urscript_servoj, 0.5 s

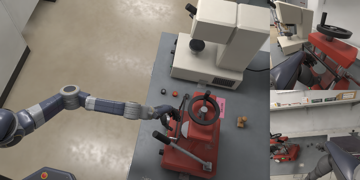R joints 36 105 -45 127 72 -99 120, 390 -24 1341, 30 62 -73, 94 -32 11, 96, tips 15 -12 123, 21 106 124, 4 106 125, -13 107 122, -28 104 102. L joints 54 70 -64 65 34 -52 90, 711 454 1126, 64 -29 -71, -42 -91 -1, 40, tips 15 -19 125, 21 -74 125, 4 -74 126, -12 -75 122, -27 -77 110. Torso joints 680. Camera 608 5 2260, -9 45 -89, 97 22 2
servoj([0.6203, 1.8325, -0.7822, 2.2169, 1.2583, -1.7215, 2.1015]) # right
rq_move(0) # right
set_thumb([0.015, -0.012, 0.123]) # right
set_index([0.021, 0.106, 0.124]) # right
set_middle([0.004, 0.106, 0.125]) # right
set_ring([-0.013, 0.107, 0.122]) # right
set_little([-0.028, 0.104, 0.102]) # right
servoj([0.9453, 1.2155, -1.1236, 1.1314, 0.5937, -0.9107, 1.5684]) # left
rq_move(148) # left
set_thumb([0.015, -0.019, 0.125]) # left
set_index([0.021, -0.074, 0.125]) # left
set_middle([0.004, -0.074, 0.126]) # left
set_ring([-0.012, -0.075, 0.122]) # left
set_little([-0.027, -0.077, 0.110]) # left
set_torso([0.680])

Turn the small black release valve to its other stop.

servoj([1.0753, 1.1038, -1.1072, 1.3074, 0.6334, -1.0143, 1.6790]) # left
set_thumb([0.015, -0.018, 0.124]) # left
set_middle([0.004, -0.075, 0.126]) # left
